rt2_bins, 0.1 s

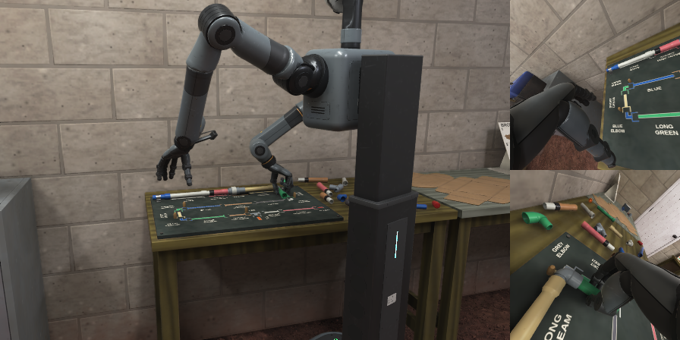R 449 -75 30, 0 -1 -100, -45 -89 0, 13, tips 16 30 123, 25 59 124, 6 59 125, -13 42 56. L 385 452 180, 0 1 -100, -99 -13 0, 96, tips 17 13 122, 29 -106 123, 6 -107 125, -18 -107 121. Base. Camera -881 1126 543, 76 -60 -23, -62 -78 0

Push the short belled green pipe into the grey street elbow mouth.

0 132 127 128 128 128 126 255 128 128 128 128 128 128 128 128 128 128 128 128 128 128 128 128 128 128 0 128 128 128 128 128 128 128 128 128 128 128 128 128 128 128
